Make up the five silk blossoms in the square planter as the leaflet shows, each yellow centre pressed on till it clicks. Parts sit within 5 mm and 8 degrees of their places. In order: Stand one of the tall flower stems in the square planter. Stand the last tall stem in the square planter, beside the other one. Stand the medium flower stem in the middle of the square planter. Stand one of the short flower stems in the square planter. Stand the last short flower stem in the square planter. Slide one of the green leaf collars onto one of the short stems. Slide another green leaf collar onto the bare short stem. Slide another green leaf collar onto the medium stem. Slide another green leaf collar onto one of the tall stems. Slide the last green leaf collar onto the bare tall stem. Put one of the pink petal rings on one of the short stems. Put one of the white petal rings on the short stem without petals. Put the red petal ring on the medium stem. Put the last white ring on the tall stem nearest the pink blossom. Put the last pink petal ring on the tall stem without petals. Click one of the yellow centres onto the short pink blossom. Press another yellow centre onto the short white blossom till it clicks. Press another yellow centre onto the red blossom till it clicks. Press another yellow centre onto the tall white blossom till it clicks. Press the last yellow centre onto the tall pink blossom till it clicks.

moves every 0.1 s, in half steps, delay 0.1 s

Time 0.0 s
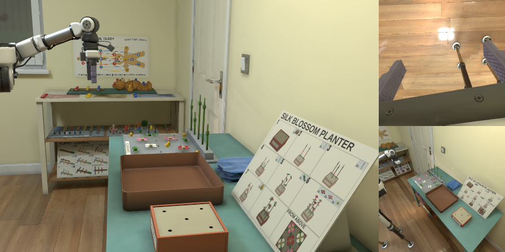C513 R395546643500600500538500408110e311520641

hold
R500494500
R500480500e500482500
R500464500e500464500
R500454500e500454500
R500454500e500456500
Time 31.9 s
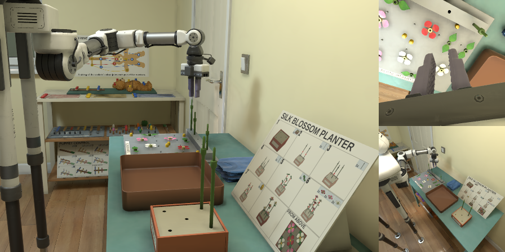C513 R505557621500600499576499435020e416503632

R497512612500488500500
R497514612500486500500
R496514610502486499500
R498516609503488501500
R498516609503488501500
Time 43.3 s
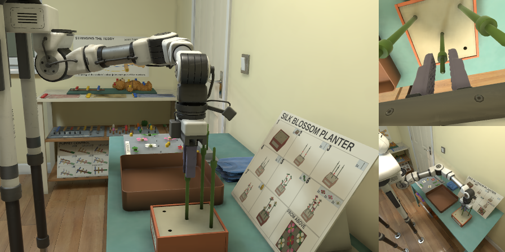C513 R501573444498600500520500402020e481506531

R500480500
R500460500
R499454507
R499458519
R497466547
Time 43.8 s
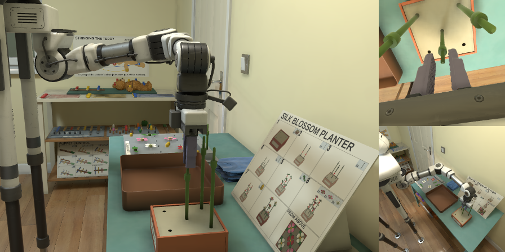C513 R501567444498600500520500402020e481503532

R497478576
R496486597
R495490607
R495496611e486480607
R496498613502500499500
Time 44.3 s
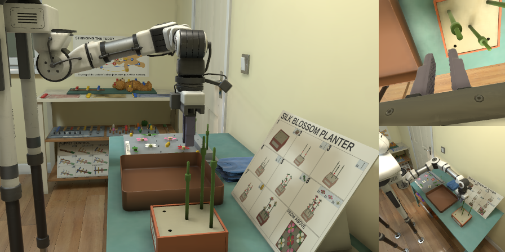C513 R500561465499600499520500402020e481498553

R498500614
R498502614
R500504613
R502504612
R502506612
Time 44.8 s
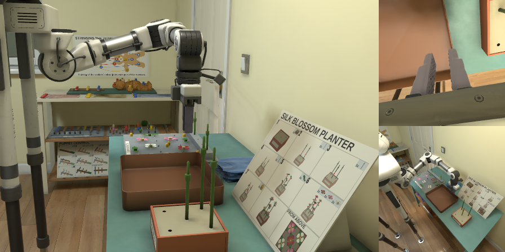C513 R499561495500600500520500402020e473495581

R502508612
R504508611
R505510610
R508512611
R511512612
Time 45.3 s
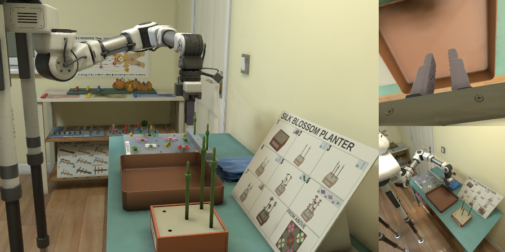C513 R500563525500600499520499402020e458497605

R513512611
R514514610
R516514609
R518516608502500499500
R521518609
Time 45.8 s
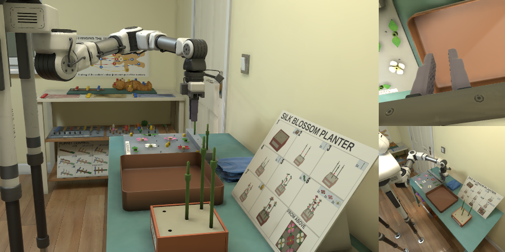C513 R504566555500600499520500402020e442501620

R524520607
R530522606
R537524600
R539526592
R540524581
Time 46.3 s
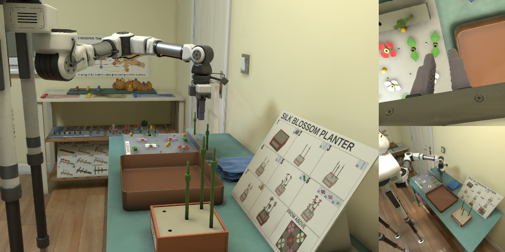C513 R512572584500600499520500402020e433506627

R532520558
R524514537
R514506518
R507502505
hold
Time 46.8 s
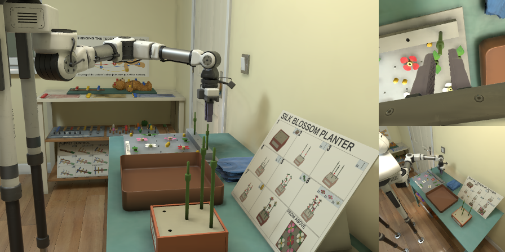C513 R519577598500600500520500402020e434510627

hold
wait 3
R498500501
hold
hold
hold
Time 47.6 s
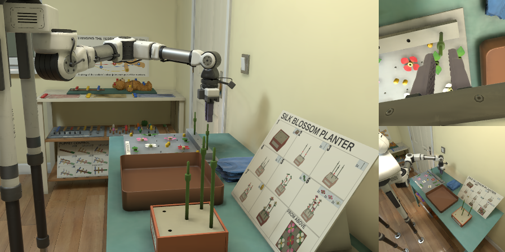C513 R519577598500600500520500402020e434510627

R500508500
R500516500
R500526500499502503500
R500532500
R500532500498500501500
R500528500
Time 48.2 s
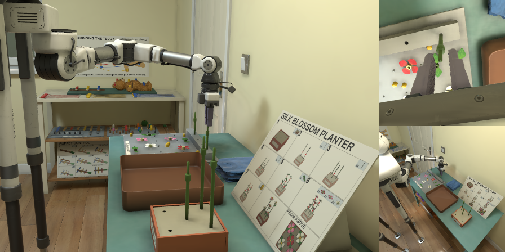C513 R519582598499600500519500402020e435513627

R498520501
R498512501500500500480
R500506500
R500504500
hold
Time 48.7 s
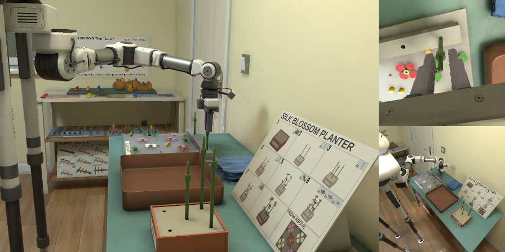C513 R519587598499600499519499402019e435515627

hold
hold
hold
hold
R501494497
R502486499
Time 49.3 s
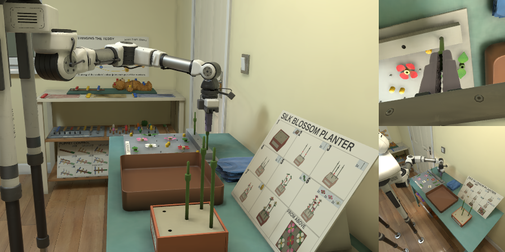C513 R519587598499600500519500402005e435515627

R502472499
R501464497
R501460497
R502458499
R500466500
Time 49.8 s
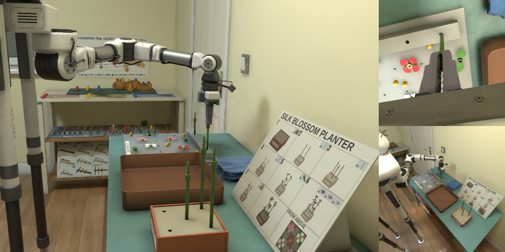C513 R519578598499600499519500402005e435511626

R499480503
R501490502
hold
hold
hold
R497494481
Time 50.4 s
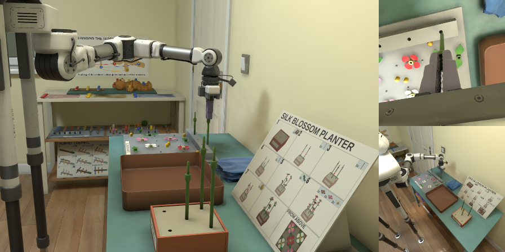C513 R519574598499600499519499402005e434509626

R493488461
R489482436
R484480418
R481480404
R478482397
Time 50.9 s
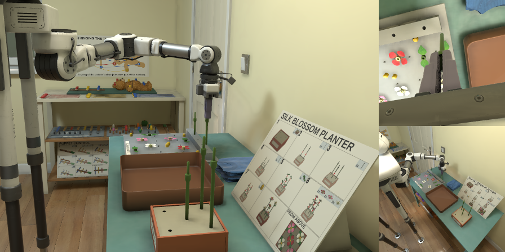C513 R517571586499600499519499402005e436506625

R477484395
R477486395
R477488395
R477490395
R477492395
